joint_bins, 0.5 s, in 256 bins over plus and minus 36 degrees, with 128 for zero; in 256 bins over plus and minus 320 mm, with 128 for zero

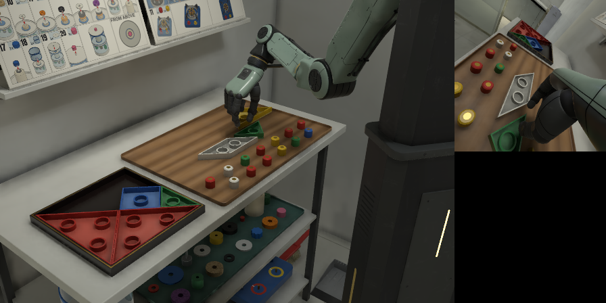R joints -9 25 74 37 -108 -101, 546 187 73, 0 1 -100, -47 88 1, 18, tips 20 30 148, 20 82 150, 8 52 88, -13 49 79. Torso joints 729. Base. Camera -795 565 718, 85 -21 -48, -23 -97 1

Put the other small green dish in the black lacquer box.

136 150 78 114 128 77 47 128 128 128 128 128 128 128 128 128 128 128 128 128 128 128 128
